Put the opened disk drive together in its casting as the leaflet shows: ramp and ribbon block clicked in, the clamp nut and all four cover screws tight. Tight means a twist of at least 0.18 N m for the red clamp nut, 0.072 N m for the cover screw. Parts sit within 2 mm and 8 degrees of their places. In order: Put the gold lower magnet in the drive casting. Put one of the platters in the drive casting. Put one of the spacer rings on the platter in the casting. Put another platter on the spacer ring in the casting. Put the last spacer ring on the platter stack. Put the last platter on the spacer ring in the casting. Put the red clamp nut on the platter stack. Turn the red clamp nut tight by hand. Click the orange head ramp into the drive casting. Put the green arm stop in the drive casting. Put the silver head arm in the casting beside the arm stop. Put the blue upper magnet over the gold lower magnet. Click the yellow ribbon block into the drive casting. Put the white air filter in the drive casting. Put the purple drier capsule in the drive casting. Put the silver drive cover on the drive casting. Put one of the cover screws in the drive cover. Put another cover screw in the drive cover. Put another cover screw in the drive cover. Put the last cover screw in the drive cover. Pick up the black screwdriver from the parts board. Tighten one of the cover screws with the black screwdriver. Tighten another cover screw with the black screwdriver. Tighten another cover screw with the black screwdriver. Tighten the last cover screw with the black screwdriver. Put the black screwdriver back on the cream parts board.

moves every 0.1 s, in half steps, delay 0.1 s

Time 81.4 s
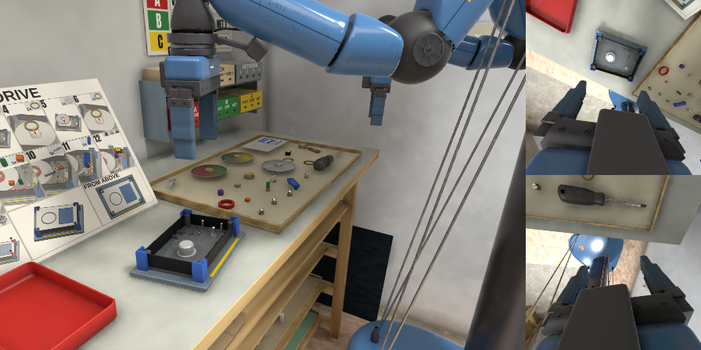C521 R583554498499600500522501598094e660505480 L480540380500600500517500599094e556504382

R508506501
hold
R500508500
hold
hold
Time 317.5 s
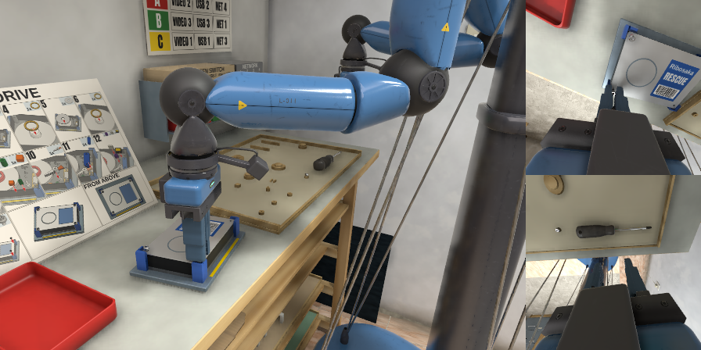C521 R563554498500600500538500593040e637504467 L481577363500600500518500598008e558516383

hold
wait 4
L500508500500500500515
L500508500500500500505
hold
hold
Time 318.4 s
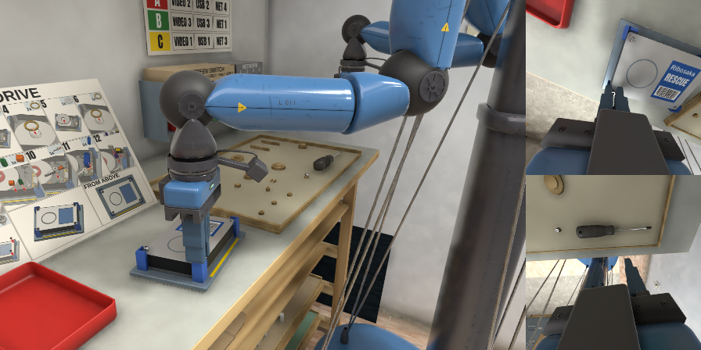C521 R563554498500600500538500593040e637504467 L481578363500600500518500598008e558516383

hold
hold
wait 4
L501496502
L499486504500502500500
L501480523500508500500
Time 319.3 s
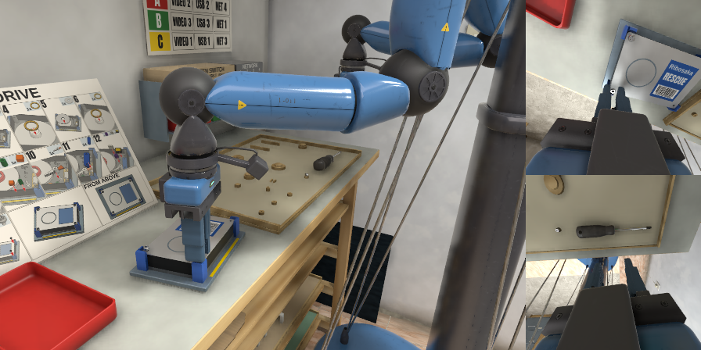C521 R563554498500600500538500593040e637504467 L481576363500600500518500598013e558516383

L502482546500516500500
L502492558500520500500
L501502556502520499500
L501508542502516499500
L500508527500510500500
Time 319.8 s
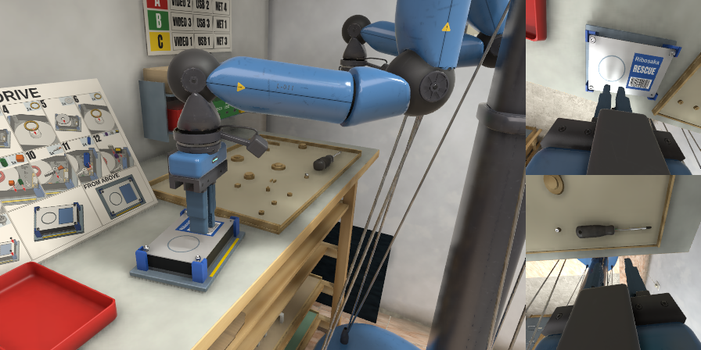C521 R563554498500600500538500593040e637504467 L481572376500600500533500594013e560515383

hold
hold
hold
hold
B499500500
B492499500
